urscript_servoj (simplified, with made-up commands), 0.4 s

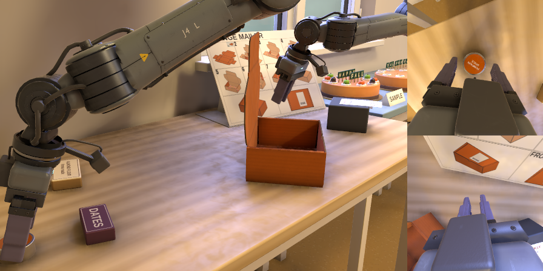R joints 0 17 -63 105 50 -75 13, 334 -46 870, 37 1 -93, 2 -100 0, 24. L joints 13 34 50 35 -19 -50 11, 335 777 810, 20 24 -95, 77 -64 0, 80. Torso joints 658. Base. Camera -204 1041 1133, 57 -76 -30, -80 -60 0
right: servoj([-0.0031, 0.2960, -1.0941, 1.8334, 0.8671, -1.3042, 0.2351])
right: rq_move(190)
left: servoj([0.2245, 0.5885, 0.8742, 0.6148, -0.3267, -0.8713, 0.1927])
left: rq_move(37)
set_torso([0.658])
set_base([0.000, 0.000, 0.0000])

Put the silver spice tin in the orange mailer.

right: servoj([-0.0035, 0.2955, -1.0930, 1.8331, 0.8661, -1.3041, 0.2351])
left: servoj([0.2653, 0.6180, 0.8476, 0.4969, -0.2916, -0.7969, 0.1559])
left: rq_move(45)
set_base([0.000, 0.000, 0.0001])
